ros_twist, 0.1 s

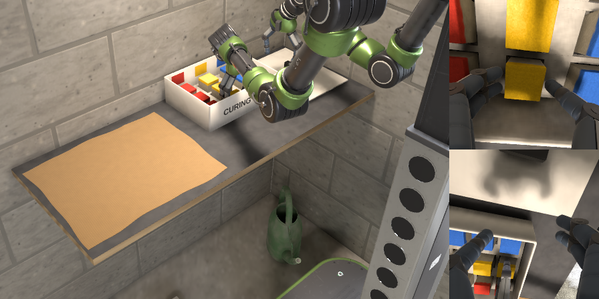R 579 -194 142, -1 0 -100, -96 -29 1, 83, tips 0 -51 146, 12 49 147, -12 50 147. L 594 -4 59, 7 0 -100, 1 -100 0, 55, tips 0 36 145, 12 -36 146, -12 -36 146. Base. Camera -476 1037 1025, 57 -53 -63, -67 -74 1

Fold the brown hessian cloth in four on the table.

right_twist: {linear: {x: 0.000, y: 0.000, z: 0.000}, angular: {x: 0.00, y: 0.00, z: 0.00}}
right_gripper: {position: 0.084}
right_thumb: {thumb_x: 0.000, thumb_y: 0.000, thumb_z: 0.000}
right_index: {index_x: 0.000, index_y: 0.000, index_z: 0.000}
right_middle: {middle_x: 0.000, middle_y: 0.000, middle_z: 0.000}
left_twist: {linear: {x: 0.001, y: 0.011, z: 0.166}, angular: {x: 0.00, y: 0.00, z: 0.04}}
left_gripper: {position: 0.064}
left_thumb: {thumb_x: 0.000, thumb_y: 0.051, thumb_z: 0.005}
left_index: {index_x: 0.000, index_y: -0.049, index_z: 0.000}
left_middle: {middle_x: 0.000, middle_y: -0.049, middle_z: 0.000}
cmd_vel: {linear: {x: 0.000, y: 0.000}, angular: {z: 0.00}}
